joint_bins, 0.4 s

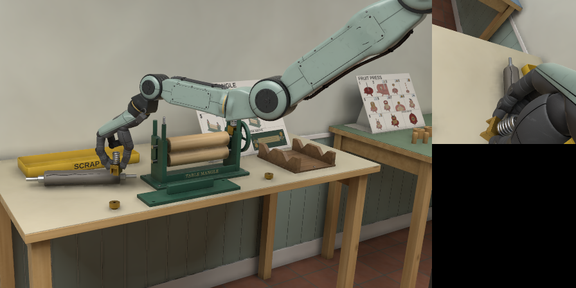R joints 21 43 51 5 -58 -20, 807 -247 102, -2 -12 -99, 100 -7 -1, 21, tips 20 35 148, 31 74 150, 8 75 150, -14 50 69. Torso joints 662. Base. Camera 368 1101 558, 11 -96 -27, -99 -12 5

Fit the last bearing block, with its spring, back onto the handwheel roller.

136 132 171 142 78 108 12 128 128 128 128 128 128 128 128 128 128 129 127 128 128 128 128
